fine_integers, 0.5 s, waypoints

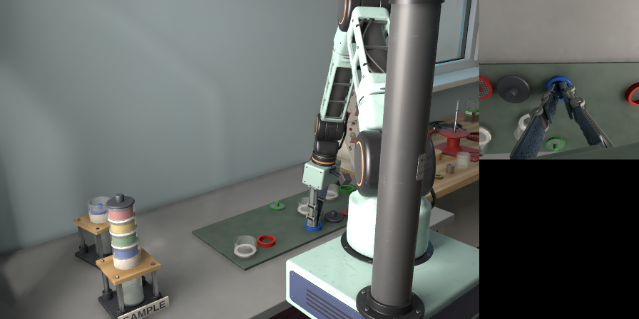R 456 -260 812, 13 3 -99, -25 97 0, 15. Base. Camera -412 620 1436, 76 -55 -34, -60 -80 -3
45639,-25951,81220,-3835,29819,253,1478,0,0,0

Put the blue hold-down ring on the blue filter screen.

46830,-24345,85220,-3785,29826,13,1456,11,22,1
